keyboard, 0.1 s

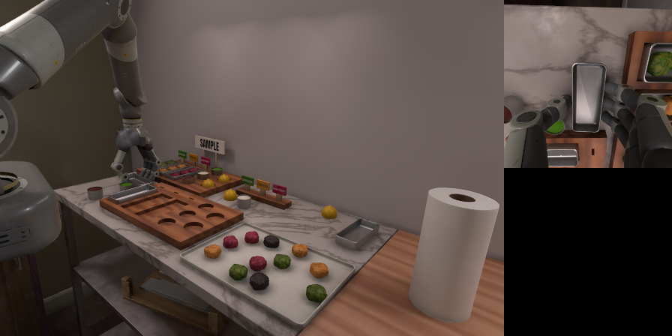R -392 360 1077, 0 100 1, 68 -1 74, 53, tips 0 -40 177, 30 36 179, 0 36 178, -30 36 178. Base. Camera 392, 1 28 96, 100 -3 0

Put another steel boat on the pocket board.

> x18 thumb 0 8 -3 index 0 -4 -2 middle 0 -5 -1 ring 0 -4 -1
